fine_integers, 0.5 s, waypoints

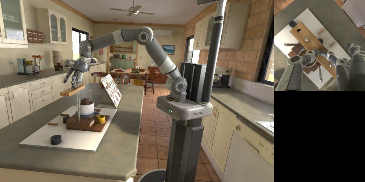R 683 -322 1184, 35 3 -93, 23 -97 6, 3, tips 0 -14 175, 30 94 176, 0 13 177, -30 95 176. Base. Camera 793 796 1426, -46 -85 -24, -89 46 5
68257,-32244,118405,30502,3780,5628,313,0,-1373,17515,3034,9426,17588,0,1270,17750,-3034,9452,17603,0,0,0

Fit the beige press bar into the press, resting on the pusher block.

61844,-28156,120411,30622,3840,5484,0,0,761,16450,3034,9435,17580,0,-2125,15848,-3034,9460,17596,6,1,3
